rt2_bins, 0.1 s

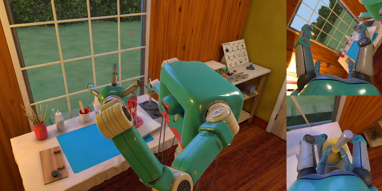R -27 -790 176, -7 -78 -62, -78 43 -45, 46, tips 0 -32 123, 31 0 123, 0 27 125, -18 0 125. L 430 201 756, -13 -99 -11, -98 14 -14, 126, tips 0 73 123, 73 0 123, 0 -73 123, -73 0 123. Base. Camera 517 850 1101, -25 -83 -50, -96 27 3

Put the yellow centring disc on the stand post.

0 128 128 122 128 128 128 169 128 128 128 128 128 128 128 128 128 128 128 128 128 128 128 128 128 128 0 128 128 128 128 128 128 128 128 128 128 128 128 128 128 128
